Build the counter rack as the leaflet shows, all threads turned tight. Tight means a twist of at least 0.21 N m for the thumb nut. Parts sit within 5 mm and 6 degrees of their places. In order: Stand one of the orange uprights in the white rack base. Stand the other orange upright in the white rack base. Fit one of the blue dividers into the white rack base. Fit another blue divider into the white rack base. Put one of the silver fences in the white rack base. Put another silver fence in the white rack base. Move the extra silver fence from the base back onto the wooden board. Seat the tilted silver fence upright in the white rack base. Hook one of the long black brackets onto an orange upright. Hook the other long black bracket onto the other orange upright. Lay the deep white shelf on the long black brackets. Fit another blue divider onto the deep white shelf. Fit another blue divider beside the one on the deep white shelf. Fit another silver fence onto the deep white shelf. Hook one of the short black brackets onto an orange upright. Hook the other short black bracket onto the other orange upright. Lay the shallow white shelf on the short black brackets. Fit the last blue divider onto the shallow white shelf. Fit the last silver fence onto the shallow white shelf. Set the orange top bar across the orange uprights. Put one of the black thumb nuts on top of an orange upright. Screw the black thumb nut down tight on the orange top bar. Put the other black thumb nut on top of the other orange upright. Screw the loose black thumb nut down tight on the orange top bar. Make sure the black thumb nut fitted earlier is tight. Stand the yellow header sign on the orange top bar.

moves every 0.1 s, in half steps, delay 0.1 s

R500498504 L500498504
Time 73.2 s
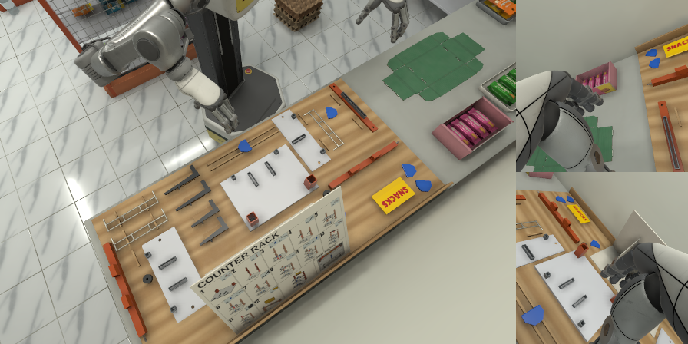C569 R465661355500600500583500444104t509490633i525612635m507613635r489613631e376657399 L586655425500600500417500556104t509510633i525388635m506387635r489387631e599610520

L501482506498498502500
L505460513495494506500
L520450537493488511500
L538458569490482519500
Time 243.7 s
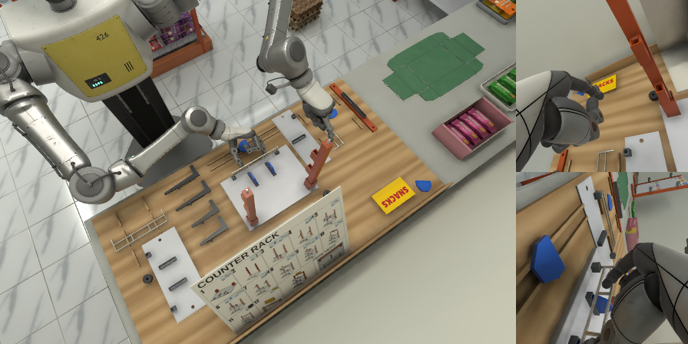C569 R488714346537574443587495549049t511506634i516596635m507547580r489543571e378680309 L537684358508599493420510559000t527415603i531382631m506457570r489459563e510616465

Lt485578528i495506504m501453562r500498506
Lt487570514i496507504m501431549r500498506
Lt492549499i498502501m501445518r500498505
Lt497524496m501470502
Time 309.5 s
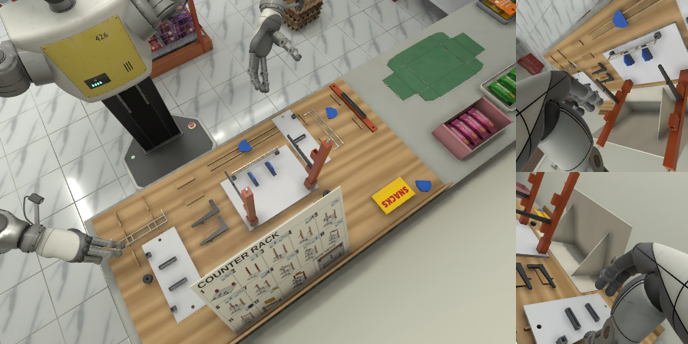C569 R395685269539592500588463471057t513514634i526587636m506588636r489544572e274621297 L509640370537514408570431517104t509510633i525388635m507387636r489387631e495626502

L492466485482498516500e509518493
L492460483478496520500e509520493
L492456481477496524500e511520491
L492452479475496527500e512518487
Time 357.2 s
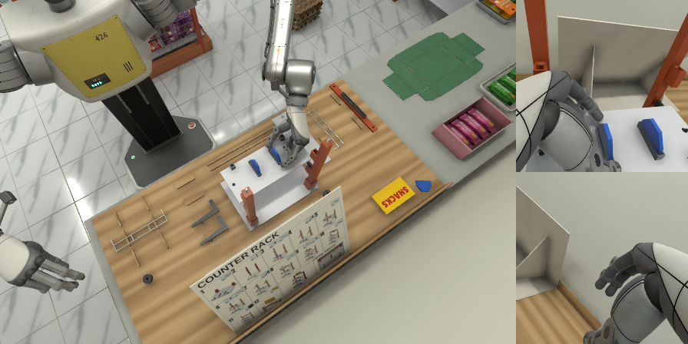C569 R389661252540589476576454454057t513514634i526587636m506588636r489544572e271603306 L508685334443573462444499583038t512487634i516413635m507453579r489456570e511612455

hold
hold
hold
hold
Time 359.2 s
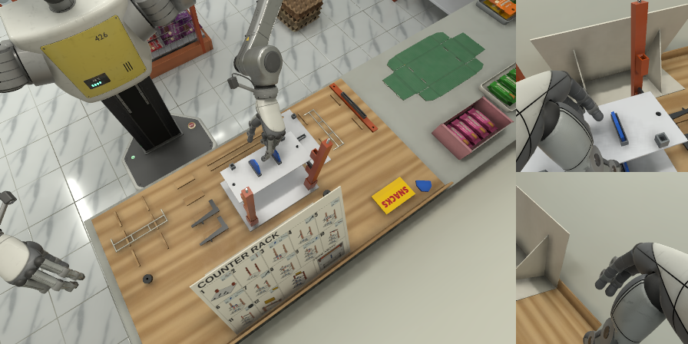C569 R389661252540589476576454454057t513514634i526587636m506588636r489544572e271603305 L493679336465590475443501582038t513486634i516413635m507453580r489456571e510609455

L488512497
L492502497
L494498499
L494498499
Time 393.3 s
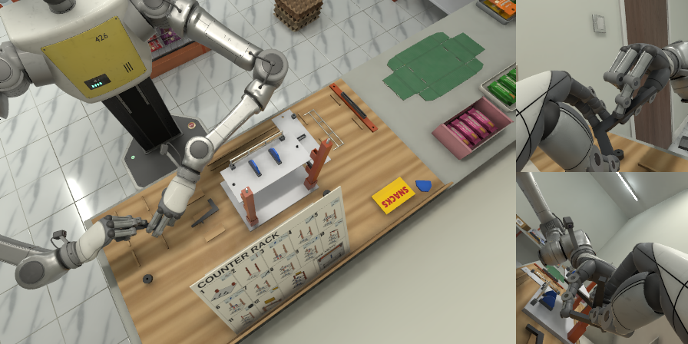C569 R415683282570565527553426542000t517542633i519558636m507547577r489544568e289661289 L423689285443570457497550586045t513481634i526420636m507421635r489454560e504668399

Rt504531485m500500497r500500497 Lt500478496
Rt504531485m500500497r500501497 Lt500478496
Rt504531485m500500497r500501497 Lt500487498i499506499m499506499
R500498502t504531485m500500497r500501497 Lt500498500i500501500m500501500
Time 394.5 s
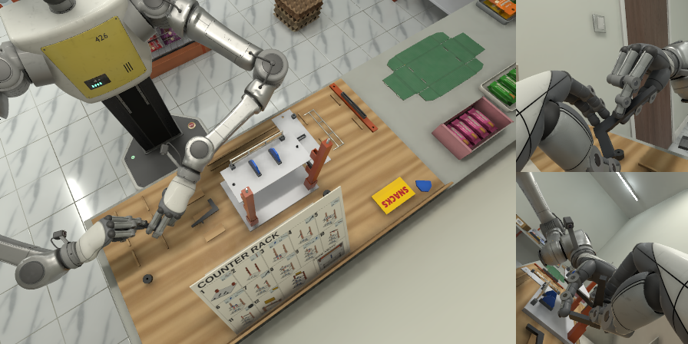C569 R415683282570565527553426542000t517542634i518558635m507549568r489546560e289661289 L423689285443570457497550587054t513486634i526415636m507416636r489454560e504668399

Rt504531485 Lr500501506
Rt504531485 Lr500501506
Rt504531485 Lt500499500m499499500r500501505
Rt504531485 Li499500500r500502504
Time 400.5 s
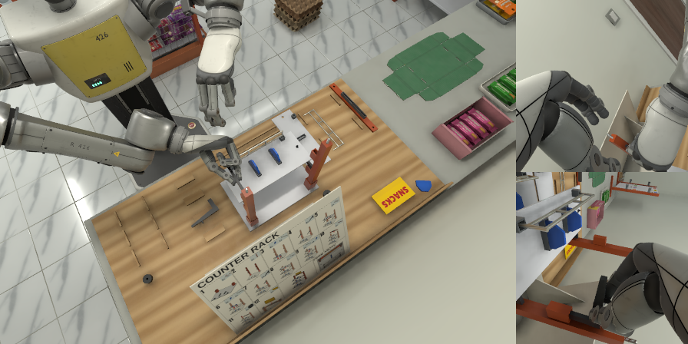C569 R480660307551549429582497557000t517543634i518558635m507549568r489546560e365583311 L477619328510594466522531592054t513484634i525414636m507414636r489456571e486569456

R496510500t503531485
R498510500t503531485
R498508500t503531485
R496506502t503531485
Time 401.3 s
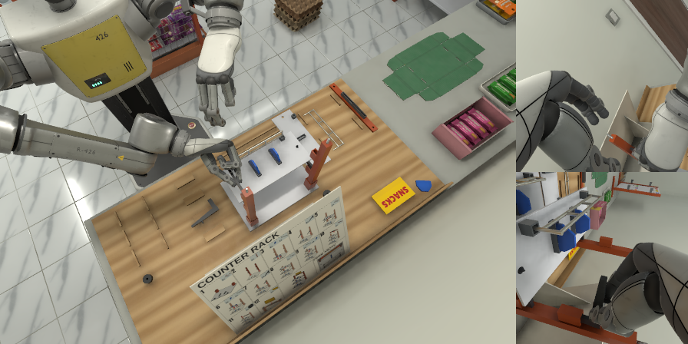C569 R480665307551549429582497557000t517543634i518558635m507549568r489546560e366587310 L477619328510594466522531592054t513484634i525414636m507414636r489456571e486569456

R498508502t503531485
R498508500t503531485
R496508500t503531485
R496506500t503531485
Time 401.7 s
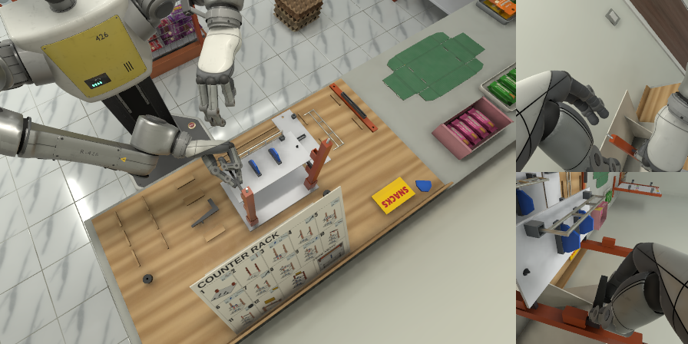C569 R480667307551549429582497557000t517543634i518558635m507549568r489546560e367588309 L477619328510594466522531592054t513484634i525414636m507414636r489456571e486569456

Rt503531485
Rt503531485
Rt503531485
Rt503528487i506470484
Rt501513495i502486494
Rt500499500i500501500
hold
Rt500499500
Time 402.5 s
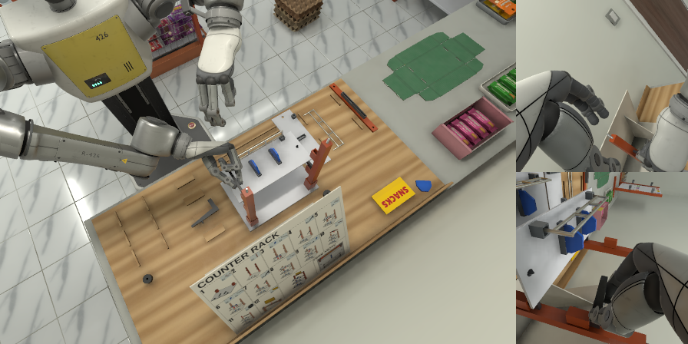C569 R480668307551549429582497557000t517542634i517559636m507549568r489546560e367589308 L477619328510594466522531592054t513484634i525414636m507414636r489456571e486569456

Ri500500499
Rt500499500i500501500
Rt499495500i499506500m500500502r500499502
Rt498490500i498511500r500499505
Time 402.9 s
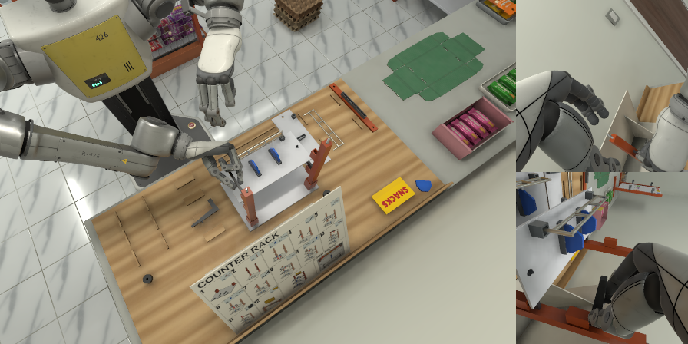C569 R480668306551549429582497557000t517540634i518561635m507549568r489546560e367589308 L477619328510594466522531592054t513484634i525414636m507414636r489456571e486569456

Rt499490500i499511500m500499507r500497507
Rt499494500i499506500m500499504r500498507
Ri500502500m500499507r500499506
Rm500500506
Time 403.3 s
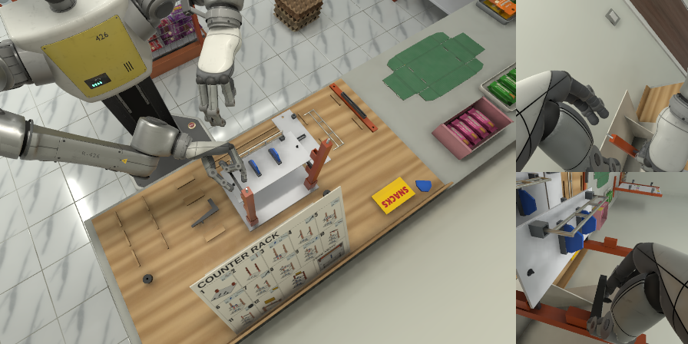C569 R480668306551549429582497557014t515530634i516572636m507548573r489543567e367589308 L477619328510594466522531592054t513484634i525414636m507414636r489456571e486569456

Rm500500506r500500502
Rm500500502
Rm500500501
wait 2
R492482497502502500500 L492490497t500501500i500499500m500499500
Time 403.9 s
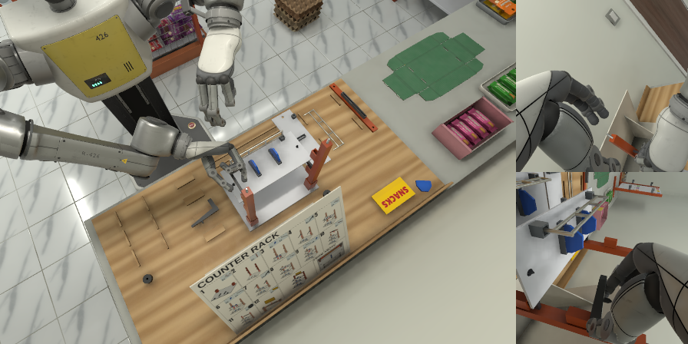C569 R480668306551549429582497557014t515529634i516572636m507547579r489543571e367589308 L477619328510594466522531592054t513484634i525414636m507414636r489456571e486569456

R485462492504506498500e485472510 L489482493e510506487
R460468477508514499500 L480510484e523520474
R432492458512522497500 L472556477t500501500e539536460
R416516444516528498500 L469590470500498500500e554554448
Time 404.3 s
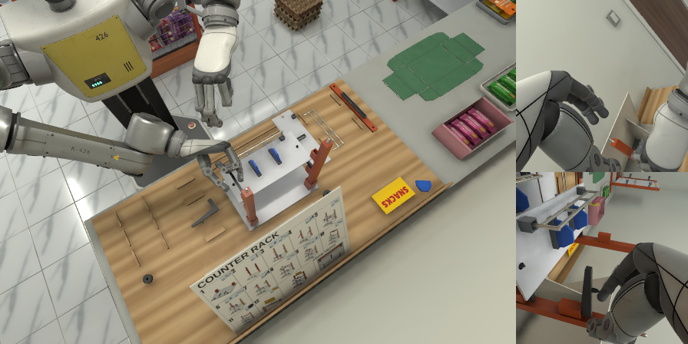C569 R476663304547551428585495552014t515529634i516572636m507547580r489543571e363584310 L475619327510594466522531593056t513485634i525413636m507413636r489456571e488571454

R411530437516530498500e440520457 L467600468e555562442
R412536440516530498500e434540446 L469600472504490504500e545556437
R412538442516530498500e430550444 L469596474507482507500e532546427
R412538444517530496500e431548450 L469596474509474509500e524538416
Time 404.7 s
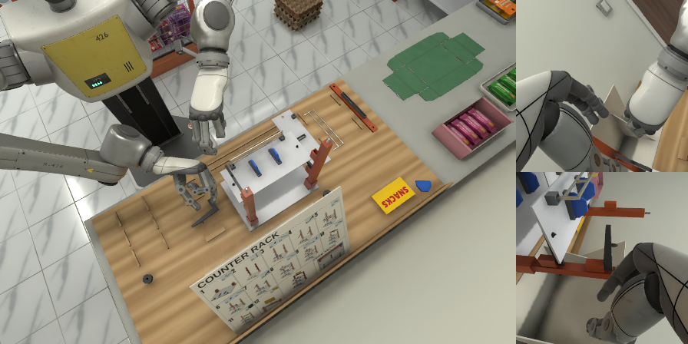C569 R458669292533559426594488533014t515529634i516572636m507547580r489543571e350587302 L469639320510594468518529594057t513486634i525413636m507413636r489456571e498582443

R410540441516530498500e429554454 L467600472509472509500e517538407
R412540442516530498500e432546464 L469602470509472509500e509540400
R414540440516530498500e436536475 L471604471511472509500
R414540442516528498500e434544476 L473604473511472509500
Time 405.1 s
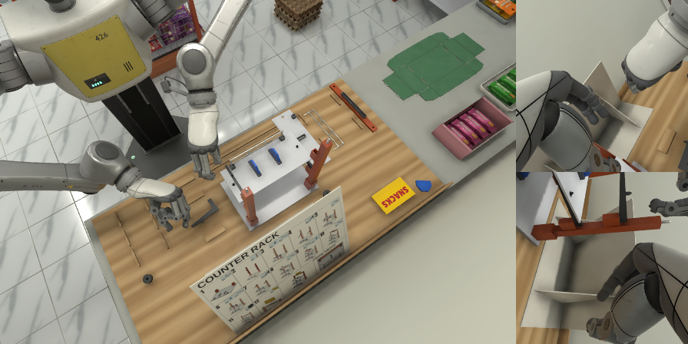C569 R439678279519568429598484510014t515529634i516572636m507547580r489543571e334597292 L463660315510597477497523597057t513486634i525413636m507413636r489456571e501589424

R414540442516528498500e428548478 L473604475511470509500
R416538442516530498500e435540485 L475604475511470507500
R418538444514528498500e443528491 L477606475511472507500
R427534451512524497500e452522495 L480604480511472507500
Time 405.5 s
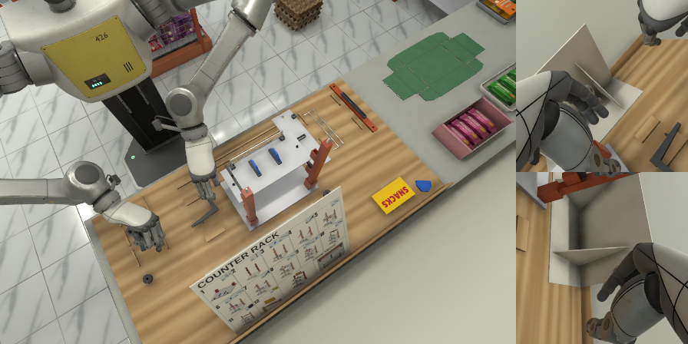C569 R420687267506576435597482487014t515529634i516572636m507547580r489543571e319605288 L458683309507599488475513596057t513486634i525413636m507413636r489456571e499599403

R440528459510522497500e458524495 L485602486509472509500
R453520468508516499500e462530496 L491590491507476507500
R466514480e466530496 L496576496507480505500
R479508490 L500558500506488503500
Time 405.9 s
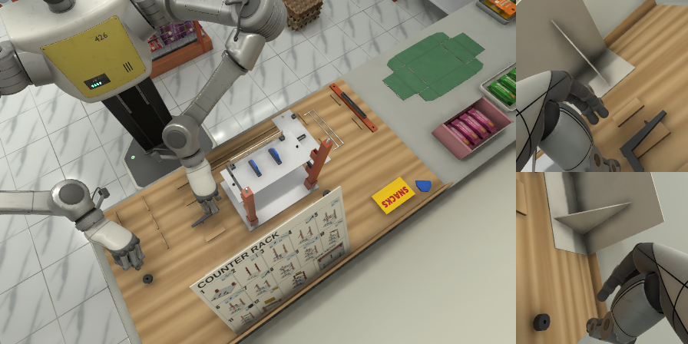C569 R408693258498581441594482472014t515529634i516572636m507547580r489543571e308611287 L454703306503600496457505590057t513486634i525413636m507413636r489456571e496612388

L500542502502494502500
L500524504
hold
L502498502
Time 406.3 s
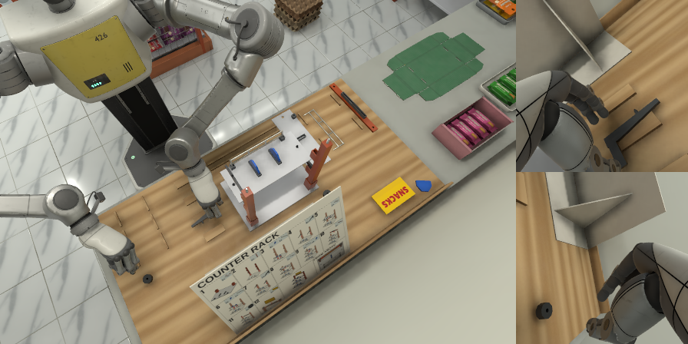C569 R404695256497581442594482470014t515529634i516572636m507547580r489543571e305613287 L454715305501600499450501587057t513486634i525413636m507413636r489456571e495619383

hold
hold
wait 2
R504496504 L504498504
hold
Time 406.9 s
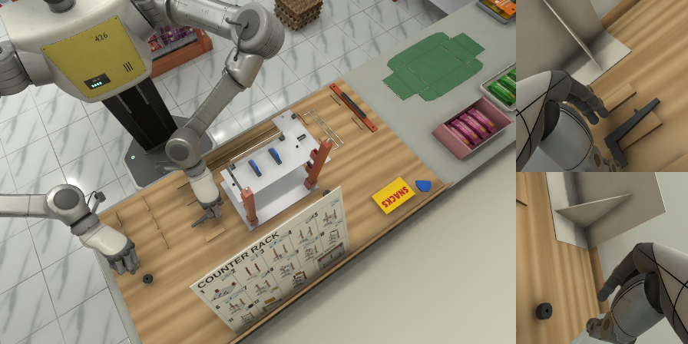C569 R404695256497581442594482470014t515529634i516572636m507547580r489543571e305613287 L454715305501600499450501587057t513486634i525413636m507413636r489456571e495619384

hold
hold
L498512504500496500500
L495526506498492500500
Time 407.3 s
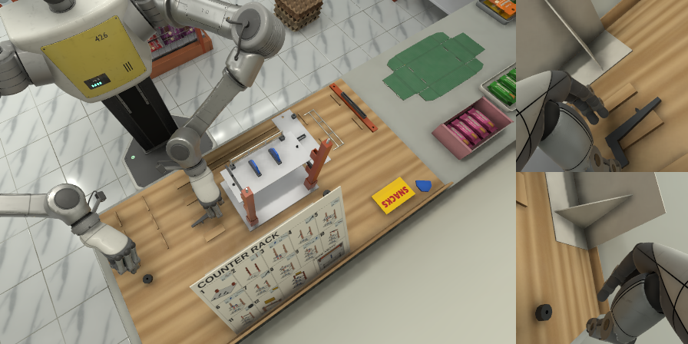C569 R405695256497581442594482470014t515529634i516572636m507547580r489543571e306613287 L454715305501600499450501587057t513486634i525413636m507413636r489456571e496619384

L495534506498494500500
L498534504500496500500
L500526504
L498516502e499512494
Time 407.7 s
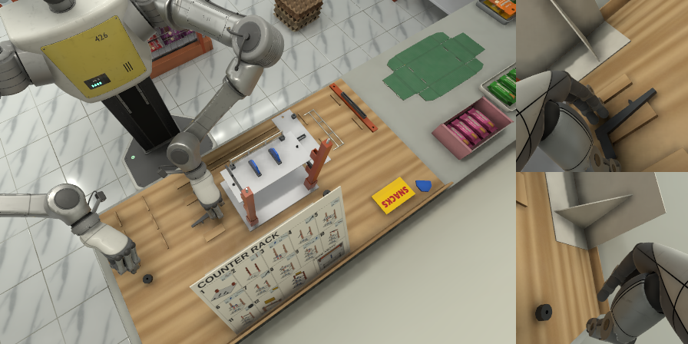C569 R405695256497581442594482470014t515529634i516572636m507547580r489543571e306613287 L454721306501600499447501585057t513486634i525413636m507413636r489456571e495625382

L498506502e498504496
Le496502496
hold
L500500502
Lt500498500i500502500m500502500
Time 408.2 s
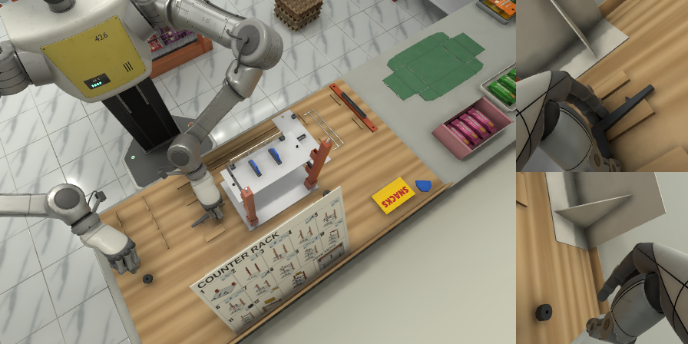C569 R405695256497581442594482470014t515529634i516572636m507547580r489543571e306613287 L454723306501600499446501584056t513486634i525413636m507413636r489456571e495626381

Lt501495500i500505500m500505500
Lm500505500
Li500505500m500505500
Lt501495500i500506500m500505500
Li500506500m500505500
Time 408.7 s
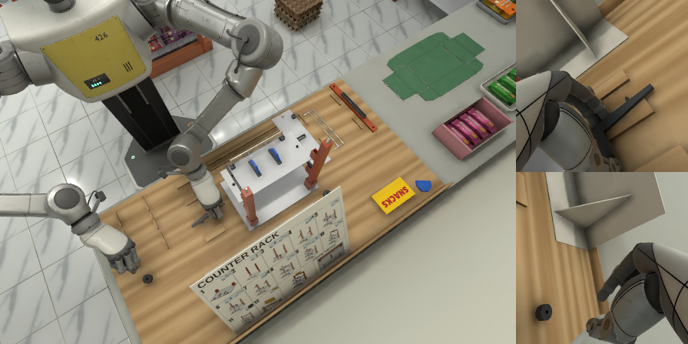C569 R405695256497581442594482470014t515529634i516572636m507547580r489543571e306613287 L453723306501600499447501585051t513484634i525417636m506418636r489456571e495626381

Lt500499500i500500499m500506500
Lt500494499i500503499m500502499
Lt501486498i500507499m500504498r500500498
Lt502478496i499510498m500507497r500500497
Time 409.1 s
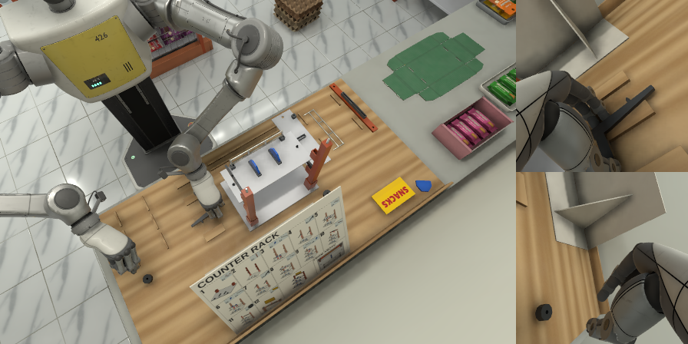C569 R405695256497581442594482470014t515529634i516572636m507547580r489543571e306613287 L454723306501600499446501584048t513485634i526420635m506422636r489456571e495626381

Lt502478496i499511498m500509497r500500497
Lt502478496i499512498m500511497r500500497
Lt501479496r500500497
Lt501479496r500500497
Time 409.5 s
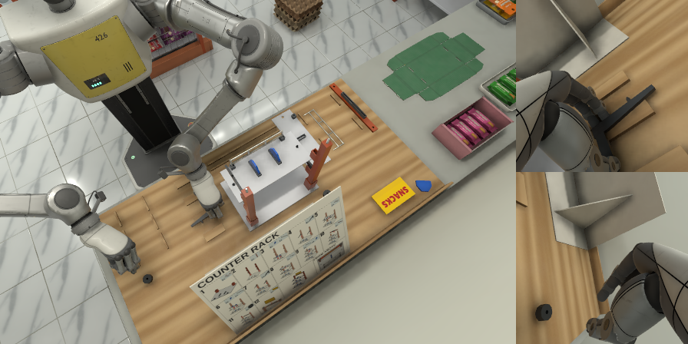C569 R405695256497581442594482470014t515529634i516572636m507547580r489543571e306613287 L454724306501600499446501584045t513483634i526421635m507422635r489456567e495626381

Lt501479496r500499497
R500496502502500500500 L500496504t502478496r500499497
R500482504504496502500 L500484504496506502500t502478496r500499497
R499466506508490503500 L500468504491512505500t502479497r500499497
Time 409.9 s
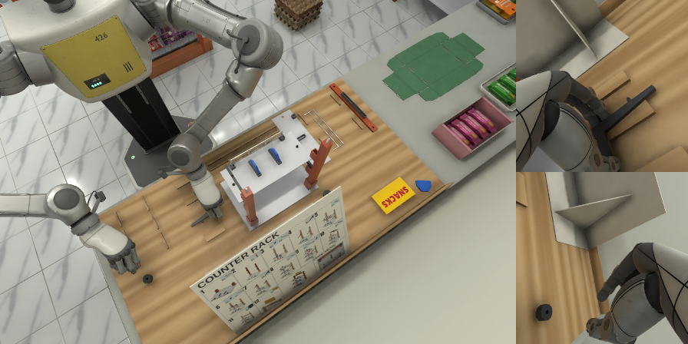C569 R405695256497582442594483471014t515529634i516572636m507547580r489543571e306612287 L453723306501600499447501585045t513482634i526421636m507422635r489455563e495626381

R502458516514484504500 L499456508489518507500t502479497
R503460527520478504500 L499450512487524511500t502478496r500499499e529484550
R504464535523474507500 L494450513485528512500t502478496m499510497r500499499
R505470541525472507500 L494450515483530512500t502478496
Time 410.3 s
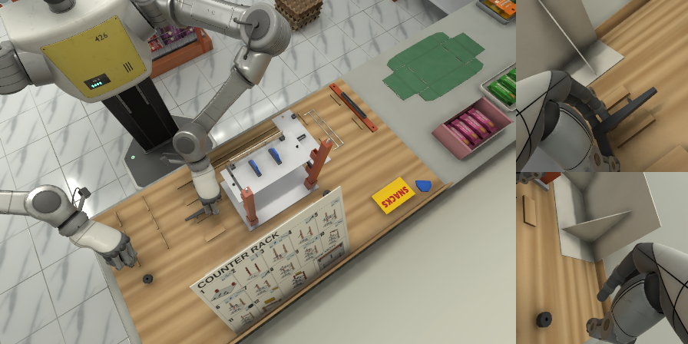C569 R405687260502588452598488482014t515529634i516572636m507547580r489543571e302605291 L453714307494599491460506591045t513483634i526421636m507422635r489454561e500623389

R507476545525472507500 L492450519483530512500t502478496
R509478547525472507500 L492448521483530512500t502478496
R509480547525472507500 L490450521483530512500t502478496
R507482547524472505500 L488450519483530512500t502478496e523506559
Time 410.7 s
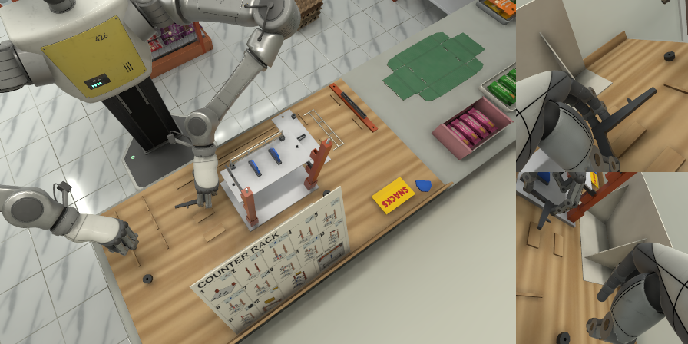C569 R406683269505594467600494499014t515529634i516572636m507547580r489543571e303593296 L451705310485597482477514596045t513483634i526421636m507422635r489454560e507623403

R505482547521474494500 L488452521482530514500t502478496e521510559
R503484547518476484500 L488452521482530514500t502478496e520514557
R501488548519476478500 L484454520483530512500t502478496
R499490546517478476500 L482454518483530512500t502478496
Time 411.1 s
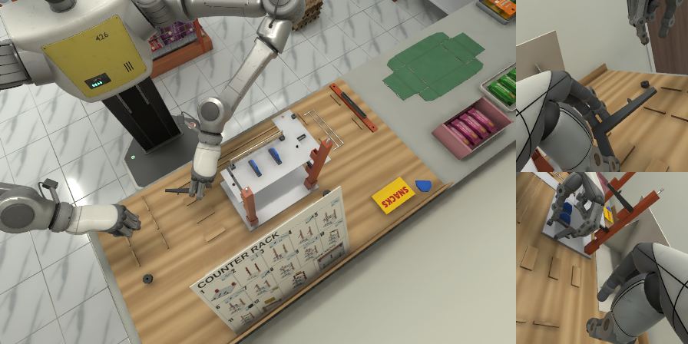C569 R409679281516598485597487519014t515529634i516572636m507547580r489543571e307584301 L447693314470592474499527596045t513483634i526421636m507422635r489454560e512624416

R501492546517478476500 L482456518483528512500t502478496
R503492549517476476500 L480460518485528512500t502478496
R504492549517476476500 L475478511485528512500t502478496
R506494549517478474500 L473496503487524511500t502478496
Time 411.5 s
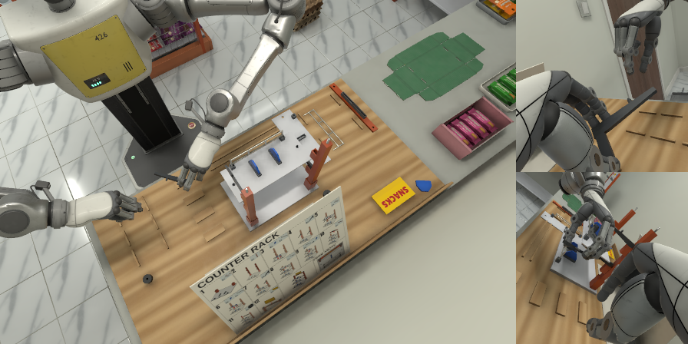C569 R410677291534594501589467532014t515529634i516572636m507547580r489543571e299592298 L442684317457586471517539591045t513483634i526421636m507422635r489454560e515629425

R506496549514486469500e459586473 L476512497489518509500t502478496
R504496549510496467500e436614475 L483518494493512507500t502478496
R503496545506502466500e438622481 L488514497t502478496
R503496543504504468500 Lt502478496
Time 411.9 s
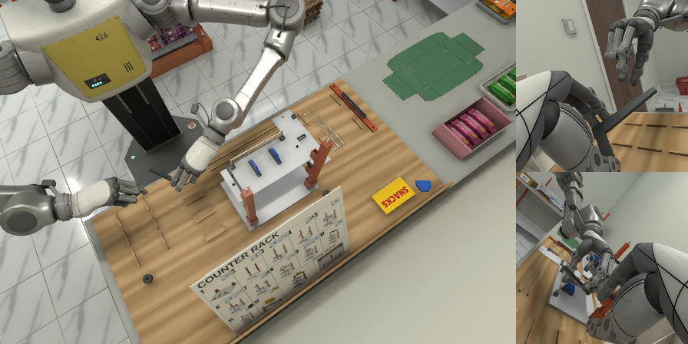C569 R413676302553584512577447536014t515529634i516572636m507547580r489543571e290608293 L438687316450581471525546585045t513483634i526421636m507422635r489454560e516641425

R507500541503506472500 L498498502t502478496
R508502537503504474500 Lt502478496
R510504535503502476500 Lt502478496
R511504531503504474500 Lt502478496
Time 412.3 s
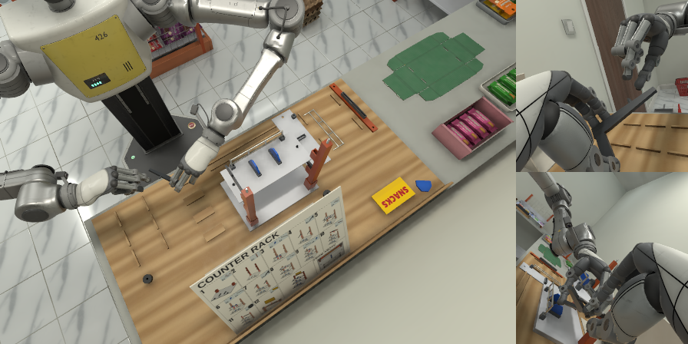C569 R415676309567573512567433533014t515529634i516572636m507547580r489543571e279636292 L438687316449581471525546585045t513483634i526421636m507422635r489454560e516642424

R515506526503506472500 Lt502478496
R520512520503506472500 Lt502478496
R524514515502504480500 Lt502478496
R523514509501502488500 Lt502478496
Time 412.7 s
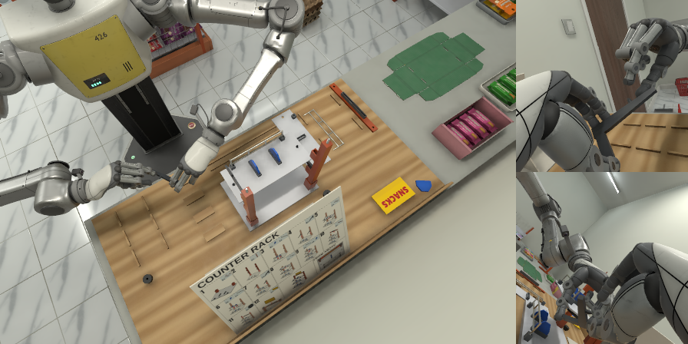C569 R418677314580560511555422529014t515529634i516572636m507547580r489543571e278672297 L438687316449581471525546585045t513483634i526421636m507422635r489454560e516642424

R514508504 Lt502478496i498511498
R504502502 Lt502478496
Lt502478496
Lt502478496
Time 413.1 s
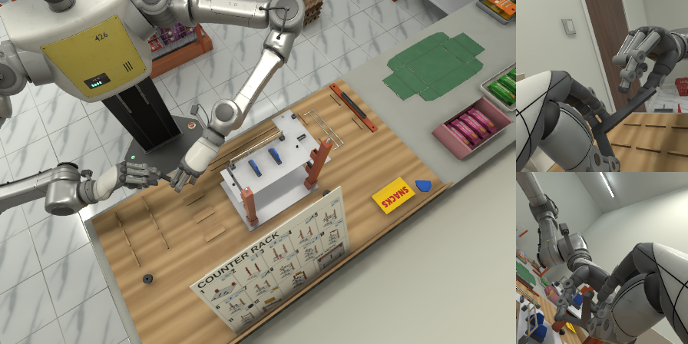C569 R421679314583555511551419528014t515529634i516572636m507547580r489543571e280680299 L438687316449581471525546585045t513483634i525421636m507422635r489454560e516642424

Lt502478496
Lt502478496
L498500502t502478496
Lt502478496
Lt502478496
Lt502478496
Lt502478496
Lt502478496
R506504503500498498500 Lt502478496
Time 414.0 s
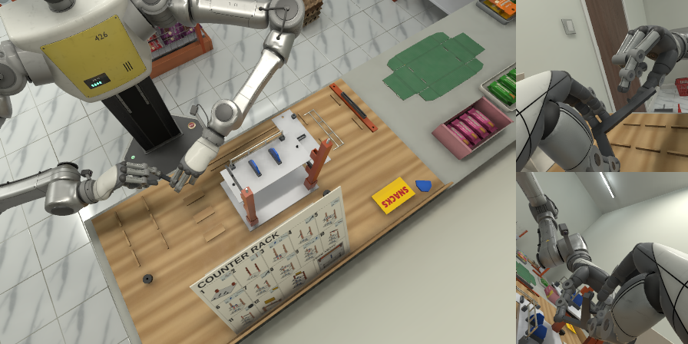C569 R421679314583555511551419528014t515529634i516572636m507547580r489543571e281680299 L437688316449581471525546585045t513483634i525421636m506422635r489454560e515643424

R514512504499496494500 Lt502478496
R522518504497498492500 Lt502478496
R526518505499498494500 Lt502478496
R521514506 Lt502478496
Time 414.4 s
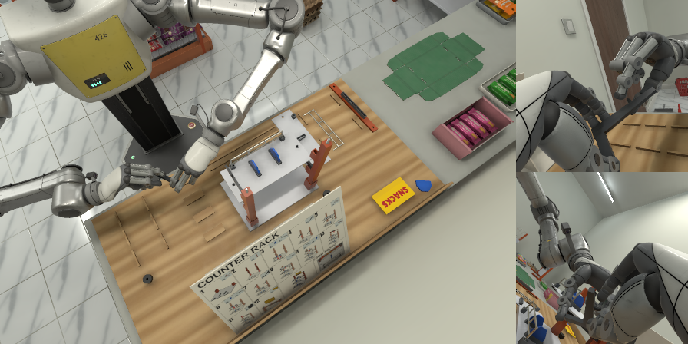C569 R424681315584552511547417530014t515529634i516572636m507547580r489543571e283680298 L437688316449581471525546585045t513483634i525421636m506422635r489454560e515643424

R518510504 Lt502478496
R509506505 Lt502478496
Lt502478496
Lt502478496
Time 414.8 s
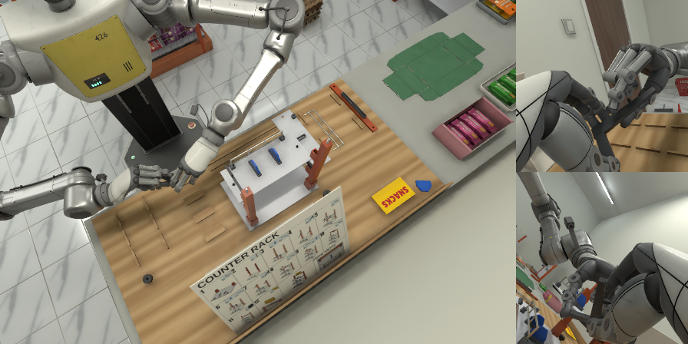C569 R428684315585551512546417530014t515529634i516572636m507547580r489543571e287683297 L438688316449581471525546585045t513483634i525421636m506422635r489454560e515643424

Lt501478496
Lt501478496
Lt501478496
Rt500502500i500497500 Lt501478496
Rt501505500i500495500 Lt501478496
Ri500495500 Lt501478496
Rt501504500i501494500 Lt501478496
